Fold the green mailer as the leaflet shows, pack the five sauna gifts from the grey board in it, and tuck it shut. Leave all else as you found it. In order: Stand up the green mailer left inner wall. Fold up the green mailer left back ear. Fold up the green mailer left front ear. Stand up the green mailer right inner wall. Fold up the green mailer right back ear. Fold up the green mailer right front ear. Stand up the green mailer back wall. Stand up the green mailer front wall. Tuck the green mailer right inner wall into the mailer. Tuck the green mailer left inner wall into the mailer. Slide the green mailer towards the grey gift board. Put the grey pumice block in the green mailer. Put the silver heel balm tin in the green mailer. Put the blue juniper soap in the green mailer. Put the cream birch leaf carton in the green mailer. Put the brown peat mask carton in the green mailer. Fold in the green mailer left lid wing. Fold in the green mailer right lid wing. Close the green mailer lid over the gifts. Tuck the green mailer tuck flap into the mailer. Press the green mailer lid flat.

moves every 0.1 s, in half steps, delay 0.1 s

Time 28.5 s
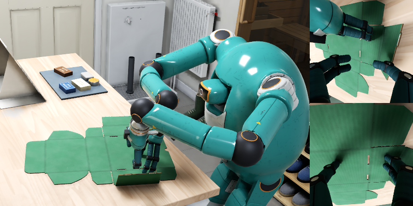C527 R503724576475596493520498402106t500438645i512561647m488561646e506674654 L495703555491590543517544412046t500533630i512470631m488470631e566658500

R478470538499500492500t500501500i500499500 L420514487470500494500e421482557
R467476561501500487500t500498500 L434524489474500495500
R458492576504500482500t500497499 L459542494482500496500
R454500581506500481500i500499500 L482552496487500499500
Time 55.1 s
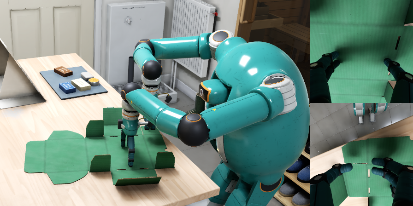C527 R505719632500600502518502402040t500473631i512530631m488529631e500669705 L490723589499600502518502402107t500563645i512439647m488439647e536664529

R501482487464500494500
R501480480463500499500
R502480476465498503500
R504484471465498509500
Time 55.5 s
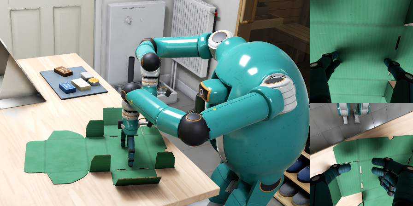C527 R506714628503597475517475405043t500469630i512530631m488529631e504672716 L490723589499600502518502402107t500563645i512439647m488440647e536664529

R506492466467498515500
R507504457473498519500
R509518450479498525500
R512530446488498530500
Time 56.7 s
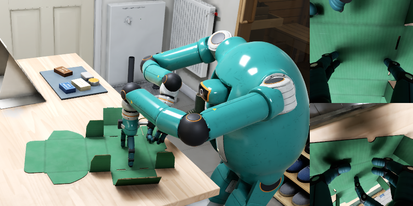C527 R510723608475586455530462412043t500469630i512530631m488529631e506687705 L490723589499600502518502402107t500563645i512439647m488440647e536664529

R484426555516502468500
R485436557516502475500
R489456551515500482500
R492478529
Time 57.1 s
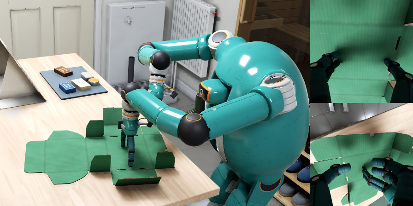C527 R508708619492593465521467408043t500469630i512530631m488529631e503674711 L490723589499600502518502402107t500563645i512439647m488440647e536664529

R495494508
hold
hold
R491504527507500495500
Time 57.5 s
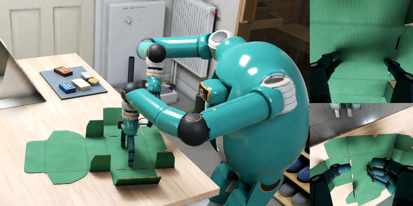C527 R507705623496595468520469407043t500469630i512530631m488529631e503671713 L490723589499600502518502402107t500563645i512439647m488440647e536664529

R487508556512500491500
R483514575515502490500
R483522575515502490500
R489540549514500493500
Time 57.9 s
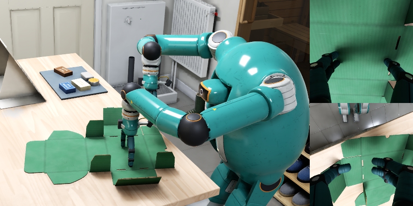C527 R505706634501597475518475405043t500469630i512530631m488529631e505669720 L490723589499600502518502402107t500563645i512439647m488440647e536664529

R493558522512500498500
R496566506509500501500
R497564499506500500500
R499558498504500500500
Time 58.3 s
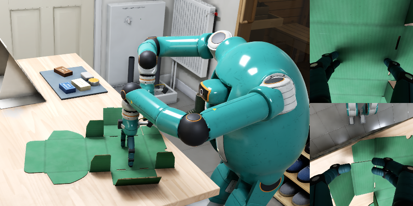C527 R504719641503599484518484403043t500469630i512530631m488529631e508672724 L490723589499600502518502402107t500563645i512439647m488440647e536664529

R499550498504500500500
R499540498503500501500
R497528499
R498516501
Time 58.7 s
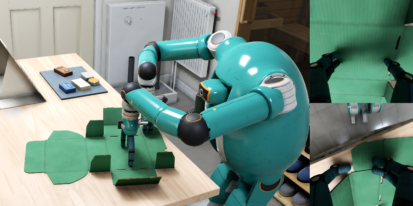C527 R504728641502599487518487402043t500470628i512530631m488529631e509678722 L490723589499600502518502402107t500563645i512439647m488440647e536664529

R497514499
Rt500498503
hold
R499512496t500497505
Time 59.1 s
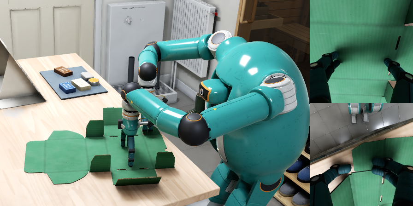C527 R504729641502599488518487402042t500471627i512530631m488529631e509678722 L490723589499600502518502402107t500563645i512439647m488440647e536664529

R500510487
R502510478
R502512471t500498505
R505510473
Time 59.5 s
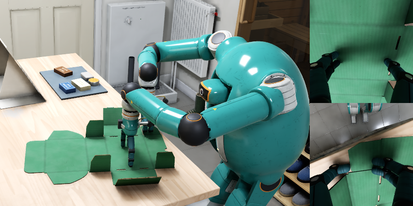C527 R504728639502599488517488402045t500467628i512530631m488529631e508678720 L490723589499600502518502402107t500564645i512439647m488440647e536664529

R504498477504500499500
R501488480513500500500t500505504
R503478480520500501500t500508502
R502468478523500504500t500512499e468462437
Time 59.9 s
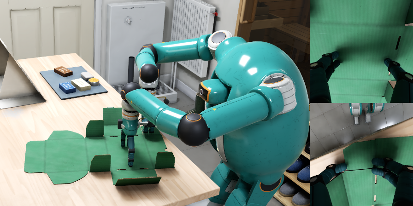C527 R504726636501600497517497402053t500459634i512530631m488529631e505678713 L490723589499600502518502402107t500564645i512439647m488440647e536664529

R504468475514500503500t500514497e472450449
R503470473t500516494e484464470
R502476482486500497500t500508495e498488507
R500478489471500496500t500499497e512502543 Le499504503
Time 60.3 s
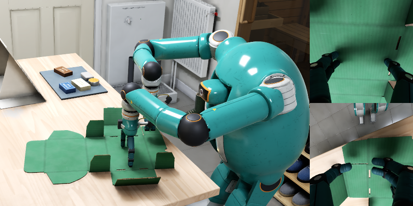C527 R506719631499600504517504402040t500472631i512530631m488529631e500670703 L490723588499600502518502402107t500564645i512439647m488439647e536664529

R499482492466500494500t500496499
R500480487464500496500
R502480482463498499500
R502480478465498503500
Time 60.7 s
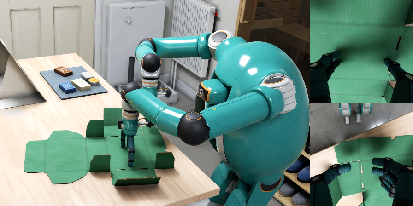C527 R506715628502598478517478404043t500470629i512530631m488529631e503671713 L490723589499600502518502402107t500564645i512439647m488440647e536663529

R505484473467498508500
R507492467467498515500
R508504459473498519500
R509518450479498523500
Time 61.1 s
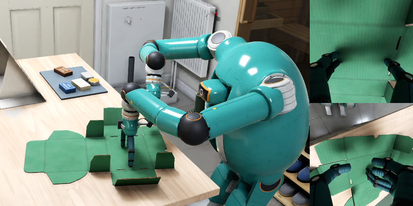C527 R507712621495589455522457412043t500469630i512530631m488529631e507675720 L490723589499600502518502402107t500564645i512439647m488440647e536663529

R511532445487500528500
R512538446497502531500
R508538459503502525500
R503536473506504515500
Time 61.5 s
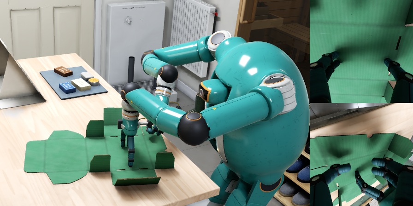C527 R510718610478583449532456416043t500469630i512530631m488529631e507684712 L490723589499600502518502402107t500564645i512439647m488440647e536663529

R500534483507504506500
R499524492508502499500
R495488508508502488500
R489454528511502479500
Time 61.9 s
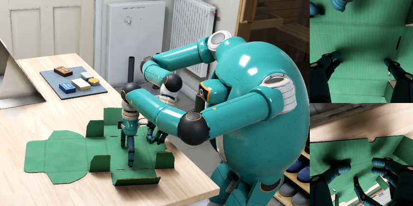C527 R510724607474585454531462413043t500469630i512530631m488529631e507689705 L490723589499600502518502402107t500564645i512439647m488440647e536663529

R485432546515502471500
R485428557517502470500
R485438557516502475500
R489454549513502482500
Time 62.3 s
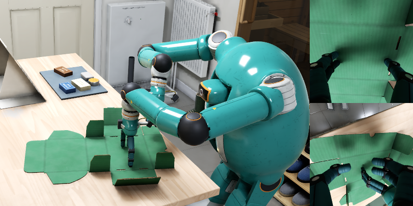C527 R508709618490593464522466408043t500469629i512530631m488529631e503677709 L490723589499600502518502402107t500564645i512439647m488440647e536663529

R492476531507500491500
hold
hold
hold
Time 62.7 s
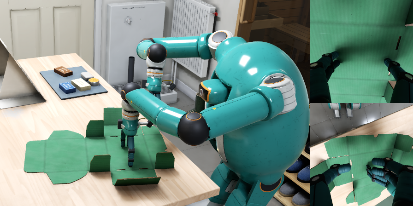C527 R507704623496595468520469407043t500469630i512530631m488529631e503671713 L490723589499600502518502402107t500564645i512439647m488440647e536663529

R497500499
R497502503501500497500
R493504526507500495500
R488508554512502493500
R484514572515502490500
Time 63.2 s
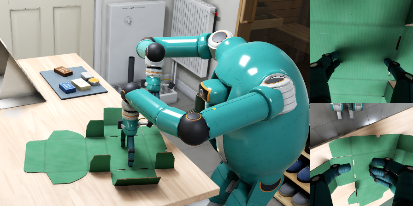C527 R507705625497595470519471406043t500469630i512530631m488529631e503670714 L490723589499600502518502402107t500564645i512439647m488440647e536663529

R484524577515500490500
R487540552512500493500
R493556522509500496500
R497564503508500499500
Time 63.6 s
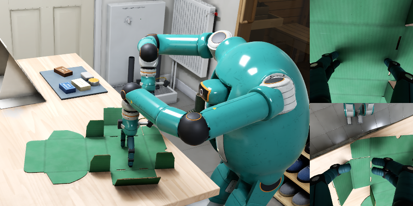C527 R504712640503598481517480403043t500469629i512530631m488529631e507669724 L490723589499600502518502402107t500564645i512439647m488440647e536663529

R497564499507500502500
R499558498507500502500
R499550498
R497540499
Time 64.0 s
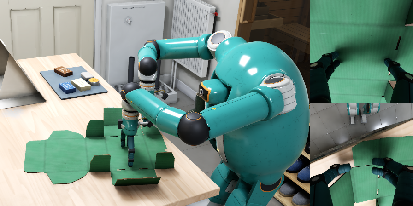C527 R504725641503599486517486403043t500469630i512530631m488529631e508676723 L490723589499600502518502402107t500564645i512439647m488440647e536663529

R498530501
R498516501
R499512498
Rt500498503
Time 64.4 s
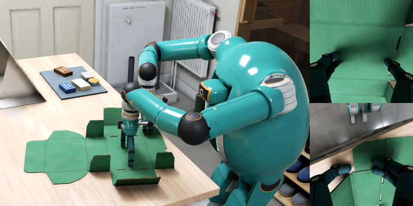C527 R504729641502599487517487402042t500470627i512530631m488529631e509678723 L490723589499600502518502402107t500564645i512439647m488440647e536663529

R499510498499500498500
Rt500497504
R499510496
R501512491t500497505
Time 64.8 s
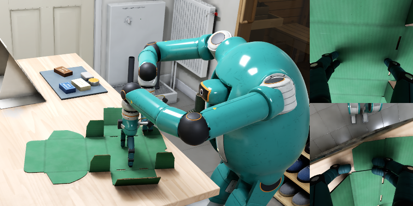C527 R504729641502599487517487402042t500470627i512530631m488529631e509678722 L490723589499600502518502402107t500564645i512439647m488440647e536663529

R503512484
R502512478t500498505
R504514475
R504516477
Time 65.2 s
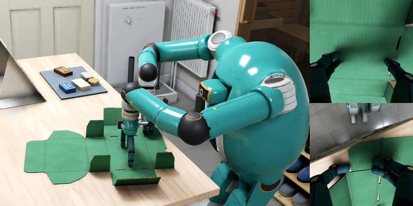C527 R504728638502599488517488402045t500467629i512530631m488529631e508678719 L490723589499600502518502402107t500564645i512439647m488440647e536663529

R504514477497502499500t500502504
R505504479504500499500t500505504
R505490479511500500500t500508503
R505480479518500502500t500511501
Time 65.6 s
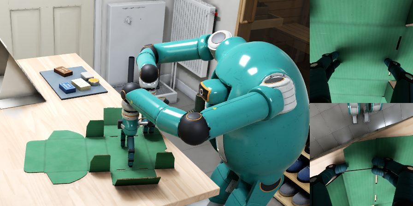C527 R504728636501600492517492402052t500461632i512530631m488529631e506678715 L490723589499600502518502402107t500564644i512439647m488440647e536663529

R504470477520500503500t500514498e471464438
R503468473513500501500t500516497e474450448
R500472478504500500500t500505496e483452472
R501476487487500499500t500498497e498474511
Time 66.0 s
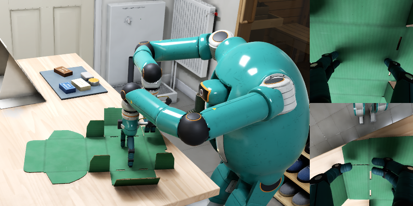C527 R505721632499600506516506402040t500473632i512530631m488529631e500672703 L490723588499600502518502402108t500564645i512438647m488439647e536663529

R501480491472500493500
R501482491466500494500t500497499
R500482489464500496500
R501480485463500499500
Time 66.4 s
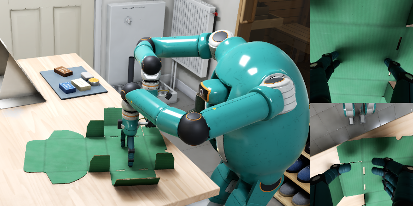C527 R506716629502599485516485402043t500470630i512530631m488529631e501669709 L490723588499600502518502402108t500564645i512439647m488439647e536663529

R501480480463498503500
R504484475465498509500
R505492468469498514500
R508504459473498519500
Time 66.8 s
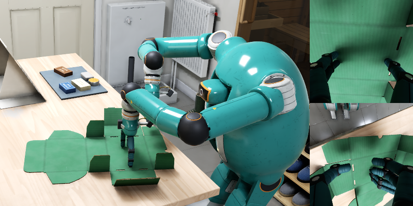C527 R507712623498592460519461410043t500469630i512530631m488529631e506672719 L490723588499600502518502402108t500564645i512439647m488440647e536663529

R511518449479496525500
R512532446490498529500
R510538447497502531500
R508538459502504523500
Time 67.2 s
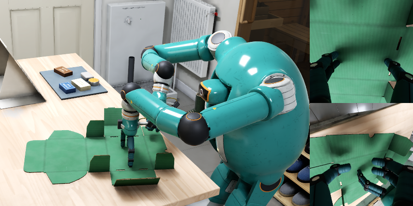C527 R509717612482584449529455416043t500469630i512530631m488529631e507680716 L490723588499600502518502402108t500564645i512439647m488440647e536663529

R504536471505504513500
R500532483507504506500
R499522492507502502500
R495490508509502490500
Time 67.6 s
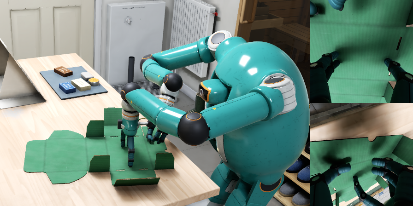C527 R510724607473584453531461413043t500469630i512530631m488529631e506687706 L490723588499600502518502402108t500564645i512439647m488440647e536663529

R489456528511502477500
R485432546515502471500
R485426557517502470500
R487438556516502475500
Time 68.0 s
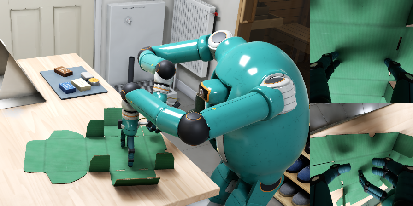C527 R509713614486591461523465409043t500469630i512530631m488529631e503679707 L490723588499600502518502402108t500564645i512439647m488440647e536663529

R489456551512502481500
R492476531507500491500
R495492510503500497500
hold
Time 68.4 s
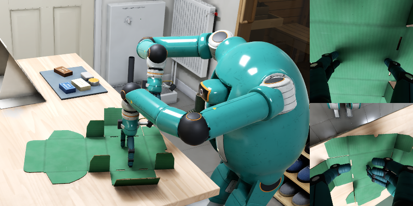C527 R507705623496595468519469407043t500469630i512530631m488529631e503670713 L490723589499600502518502402108t500564644i512439647m488440647e536663529

R497502499
hold
hold
R493504526505500496500
R487508556512500491500
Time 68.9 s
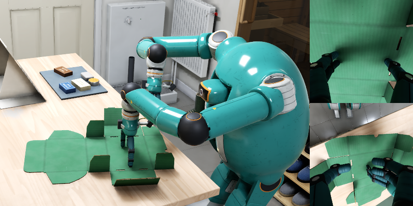C527 R507705623496595468519470407043t500469630i512530631m488529631e502669713 L490723588499600502518502402108t500564644i512439647m488440647e536663529

R483514575515500490500
R484524577517500489500
R489540551514500493500
R495558521510500498500
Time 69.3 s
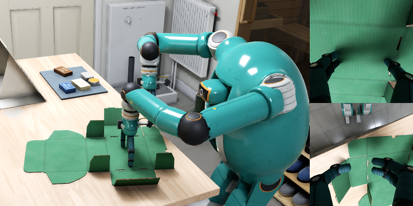C527 R504709639503598479517479404043t500469630i512530631m488529631e506667723 L490723588499600502518502402108t500564644i512439647m488440647e536663529

R497564503509502501500
R497564499506502500500
R497558499504500500500
R498550501504500500500
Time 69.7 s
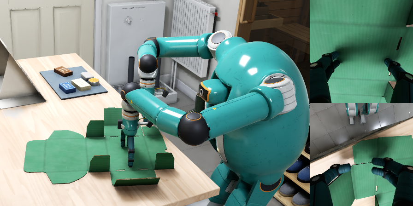C527 R504721640503599484516484403043t500469630i512530631m488529631e508673723 L490723588499600502518502402108t500564644i512439647m488440647e536663529

R499538498
R499530498
R498518501
hold
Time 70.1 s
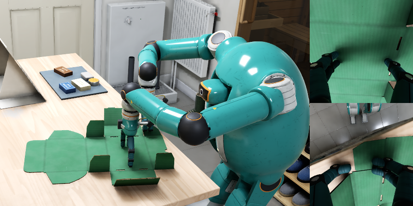C527 R504729641502599487516487402042t500470627i512530631m488529631e509677722 L490723589499600502518502402108t500564644i512439647m488440647e536663529

Rt500498504
hold
R499512496t500497505
R500512489
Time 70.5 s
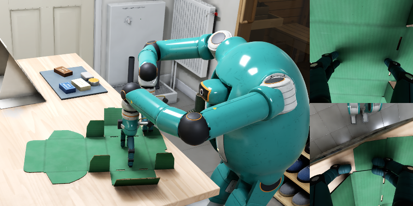C527 R504729641502599488516488402042t500471627i512530631m488529631e509677722 L490723589499600502518502402108t500564644i512439647m488440647e536663529

R502512482t500496506
R504512477
R504514475
R504516475
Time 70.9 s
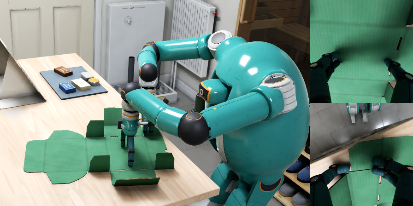C527 R504728638502599488516488402046t500467629i512530631m488529631e507677719 L490723589499600502518502402108t500564644i512439647m488440647e536663529

R506514476497502499500t500501505
R505502479502502499500t500504504
R504490482511500500500t500507503
R505480479518500502500t500510501
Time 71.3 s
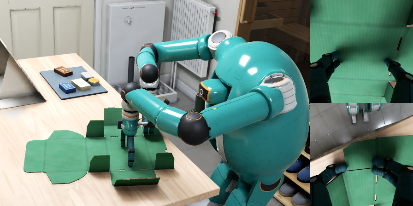C527 R505727636501600493515493401053t500460633i512530631m488529631e505677714 L490723589499600502518502402108t500565644i512439647m488440647e536663529

R504470477522500502500t500513498e470462437
R505466474515500501500t500515497e473448446
R503470473502500499500t500517495e484462470
R502476482486500497500t500506496
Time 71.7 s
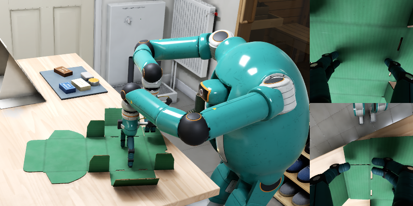C527 R506722632499600506515506401046t500467634i512530631m488529631e500670703 L490723588499600502517502402108t500565644i512439647m488440647e536663529

R500480489471500496500t500498497
R499480492464500496500t500495499
R498482490464500496500
R501480485465498498500t500498500
